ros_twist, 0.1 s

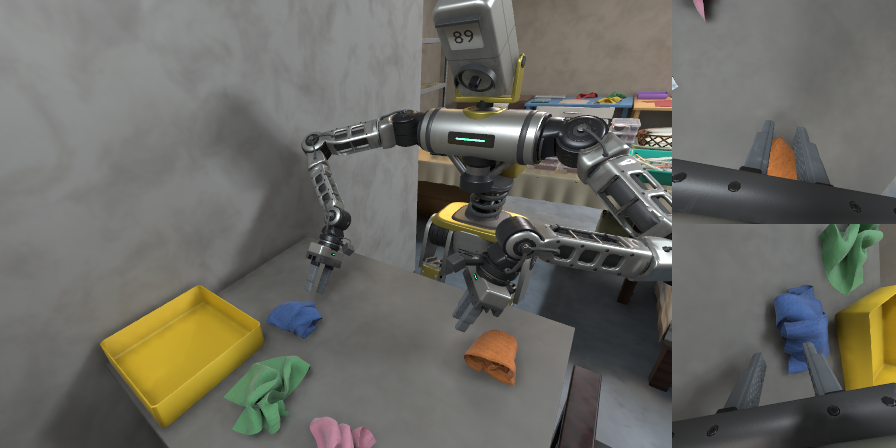R 473 -253 60, 64 7 -77, 77 2 64, 44. L 424 143 136, 21 -31 -93, -83 -57 0, 24. Base. Camera 943 330 637, -63 -63 -45, -68 73 -8

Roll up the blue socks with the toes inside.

right_twist: {linear: {x: 0.056, y: 0.017, z: -0.069}, angular: {x: 0.00, y: 0.00, z: 0.00}}
right_gripper: {position: 0.044}
left_twist: {linear: {x: 0.000, y: 0.000, z: 0.000}, angular: {x: 0.00, y: 0.00, z: 0.00}}
left_gripper: {position: 0.024}
cmd_vel: {linear: {x: 0.000, y: 0.000}, angular: {z: 0.00}}
